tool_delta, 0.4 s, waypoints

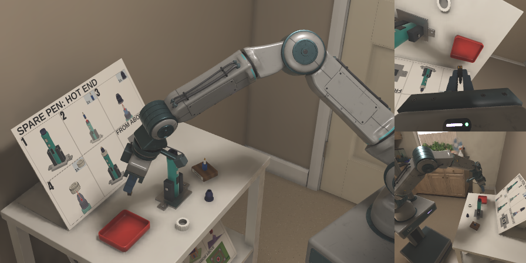R -163 1003 1130, -35 93 7, -19 0 -98, 11. Camera 1151, 0 60 80, 100 0 0

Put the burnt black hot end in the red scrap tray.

R516522578494497485489
